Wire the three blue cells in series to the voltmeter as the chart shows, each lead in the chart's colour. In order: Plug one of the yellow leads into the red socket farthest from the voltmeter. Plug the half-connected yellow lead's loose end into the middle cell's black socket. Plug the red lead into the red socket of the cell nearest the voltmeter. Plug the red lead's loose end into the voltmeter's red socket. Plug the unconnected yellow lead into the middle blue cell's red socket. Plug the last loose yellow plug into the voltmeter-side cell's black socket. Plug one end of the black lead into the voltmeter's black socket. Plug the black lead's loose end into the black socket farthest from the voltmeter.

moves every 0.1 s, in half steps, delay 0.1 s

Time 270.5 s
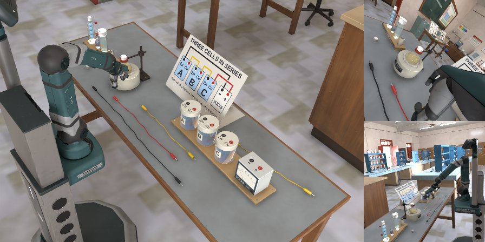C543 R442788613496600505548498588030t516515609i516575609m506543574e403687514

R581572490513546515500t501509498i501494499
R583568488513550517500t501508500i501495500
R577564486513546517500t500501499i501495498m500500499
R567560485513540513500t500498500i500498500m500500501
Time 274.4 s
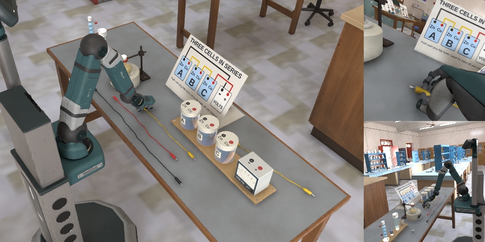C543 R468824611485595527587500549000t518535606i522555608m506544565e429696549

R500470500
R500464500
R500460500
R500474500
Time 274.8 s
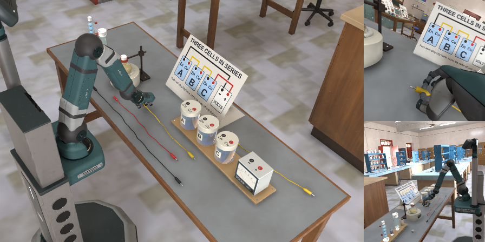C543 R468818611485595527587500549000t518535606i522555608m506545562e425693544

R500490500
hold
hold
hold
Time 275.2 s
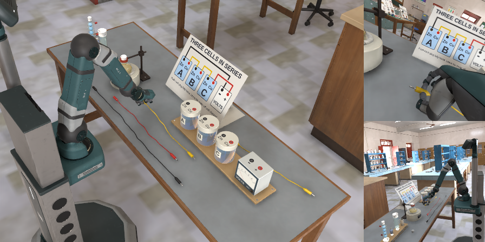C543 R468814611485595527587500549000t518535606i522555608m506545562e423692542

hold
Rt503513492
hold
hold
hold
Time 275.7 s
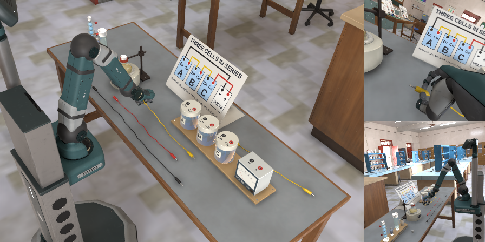C543 R468814611485595527587500549000t518535606i522555608m506545562e423692542

hold
R504480502502500498500
R508456503504500496500
R512428501505498492500
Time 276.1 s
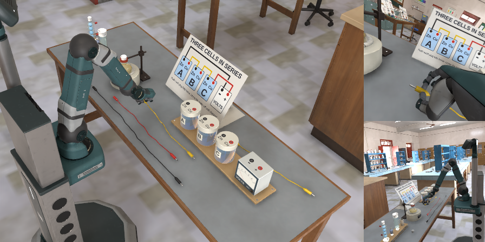C543 R469811611486595528587499549000t519535606i522555608m506545562e422691541

R520410497505496486500
R533406486504494478500
R544414475502492472500
R559440456495492464500
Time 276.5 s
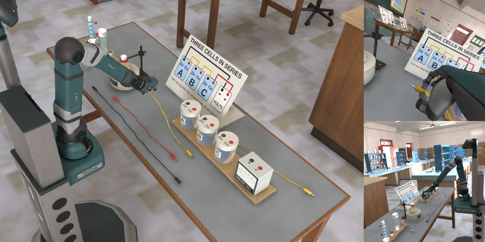C543 R475792610497595531584485552000t519535606i522555608m506545562e413687528

R568466439491496463500
R567478423490504471500
R560482411491512481500
R551482402492520495500t503513492i500488492
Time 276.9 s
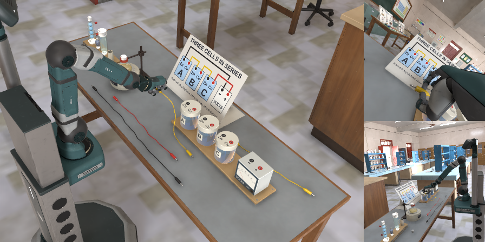C543 R489784596520595526578469554000t519535606i522555608m506545562e408687521

R547480400492524505500
R550478410486516495500
R555478428479502482500t502513493i502489494
R553486458472488468500
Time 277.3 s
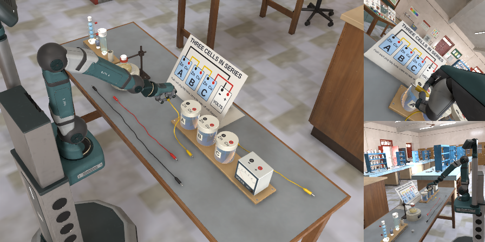C543 R500780577526595515583470547000t520535606i519555608m506545562e402687517

R547492486469476460500
R542496503467474458500i499487491
R539498509469474456500
R537498511467476454500
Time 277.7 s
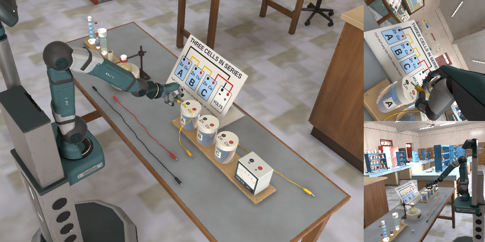C543 R511778574552586501563461567000t520535606i520556609m506545562e406687520

R535500511467478454500i502488493
R535500513467480454500
R537500513465482454500
R537500513465486454500
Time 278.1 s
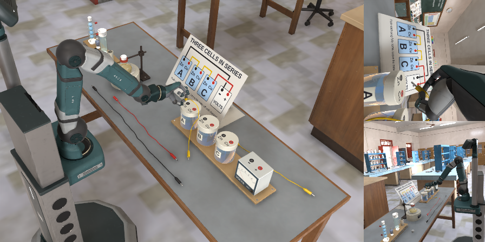C543 R520776577578562493537463586000t521535606i519555608m506545562e415687525

R537502513465488454500
R535504511469492456500
R529510508473494464500
R516522505482498477500
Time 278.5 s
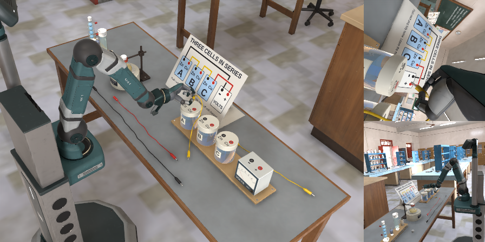C543 R528776579595530488519477595000t521535606i519555608m506545562e427690531

R508528503493498488500
R502520502498500496500
hold
hold
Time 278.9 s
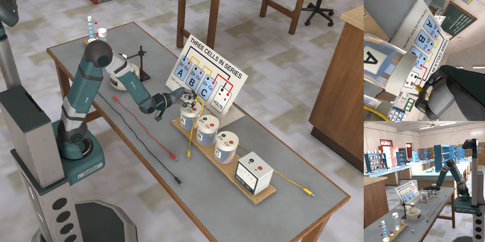C543 R530780580597522488517481597000t521535606i519555608m506545562e436694536

R500500500
hold
hold
hold
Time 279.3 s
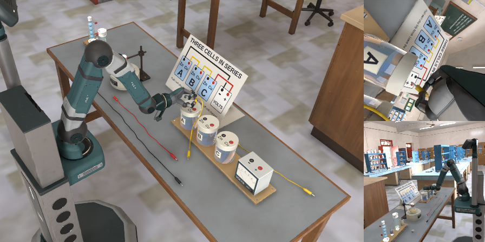C543 R530780580597522488517481597000t521535606i519555608m506545562e436694536

hold
Rt500513493
hold
hold
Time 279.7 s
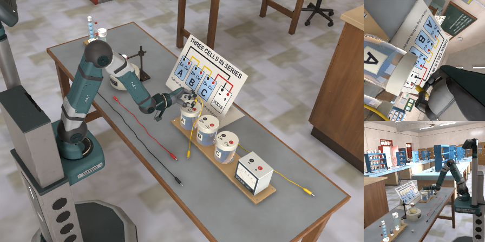C543 R530780580597522488517481597000t521535606i519555608m506545562e436694536

hold
R500500500498500500500
R500500500490498501500
R498500500482498499500
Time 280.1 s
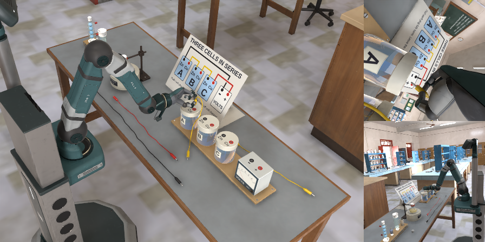C543 R530780580597522487517483597000t521535606i519555608m506545562e436694536

R496500500476496500500
R498500500474496500500
R498498498476496500500
R498500498480496499500
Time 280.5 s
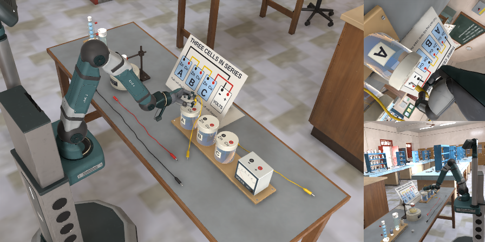C543 R529780580597519486514500599000t521535606i519555608m506545562e433693535

R498500500488498499500t499513492i503488492
hold
hold
hold
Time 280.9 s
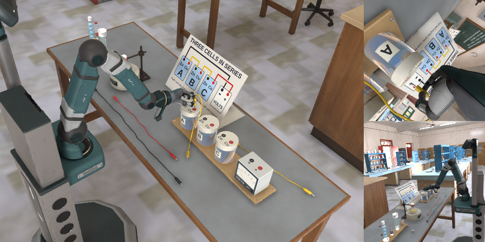C543 R529780580598517486513508599000t520535606i519555608m506545562e431692534

hold
hold
hold
R502504500504502506500
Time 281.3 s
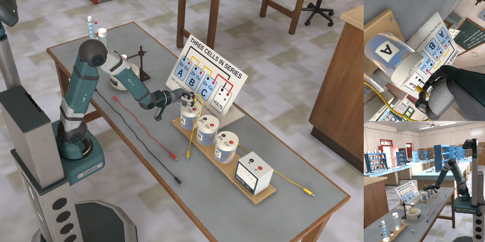C543 R529780580598517486513507599000t520535606i519555608m506545562e431692534

R502510498507502510500
R502512498507502508500
R500514500
R500514500
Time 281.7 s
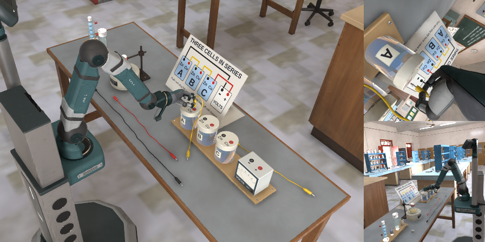C543 R529782580596522485514504599000t520535606i519555608m506545562e432692534

R500512500
R500508500
hold
hold
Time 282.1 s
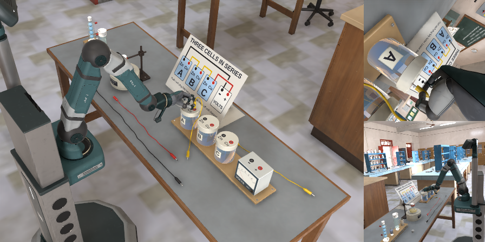C543 R529784580596522486514504599000t520535606i519555608m506545562e434693535

hold
hold
hold
R500502500t500518489i504483488
R500506500t500520487i504482486
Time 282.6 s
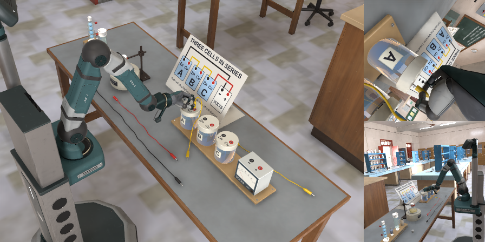C543 R529784580596522486514504599000t520535606i519555608m506545562e434693535

R500514500t501522486i505480485
R500520498
R500524498
R500528498t501521486i505479485
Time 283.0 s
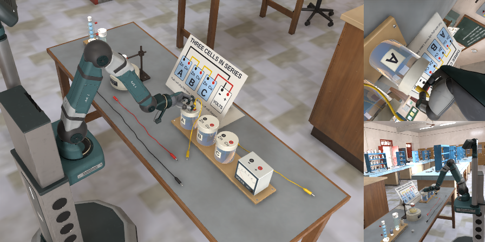C543 R529786580596522486514504599000t519536606i519556608m506545562e436694536

R500522500
R500516500
hold
hold
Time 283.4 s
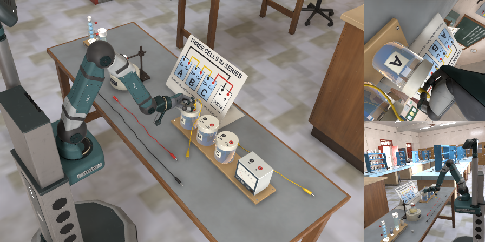C543 R529788580596522486514503599000t516536606i518556609m506545562e438695537

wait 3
R502510498t502511494i502488493
R502506498t501500500i500499500
R500502498t500498500i499502500
R498498498t500496500i496504499
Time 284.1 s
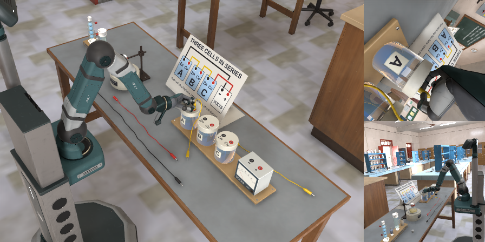C543 R529788580596522486514503599000t516536606i522556610m506545562e437695537

R492492499t500491500i498510499m500499503
R482486495t501491501i498511498m500499506
R465474493500498500500t501496500i498506499m500500507
R455460491502496500500t501500500i499501499m500500506
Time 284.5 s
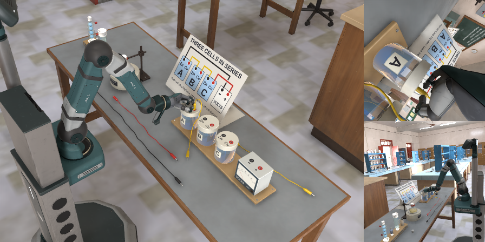C543 R527787579596523486513504599012t516527606i518566608m506544565e435694536

R465438493i500498500m500500506
R484420497
R494430498
R498452498498500500500
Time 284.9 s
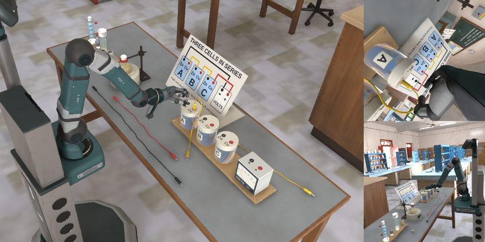C543 R520774578597523488512503599013t517527606i517566608m506543573e419688528

R502476500
hold
hold
R500500500
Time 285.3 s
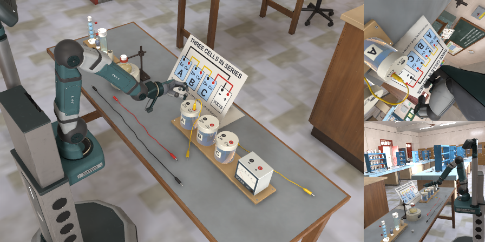C543 R520767578597523488512504599012t517527606i517566608m506543574e414687524

R500498500
R500496500
R500488500e502488500
R500480500e502478502
R500474500e504470502
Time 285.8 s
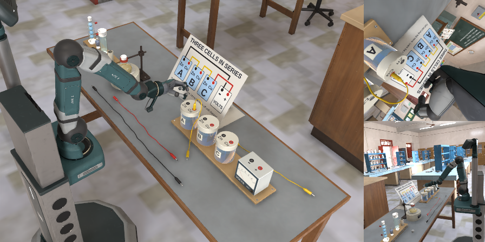C543 R520766578597523488512504599012t517527606i517566608m506543574e413686524

R500468500e502466502
R500458500e498460500
R500452500e494458496
R500448500e492458495
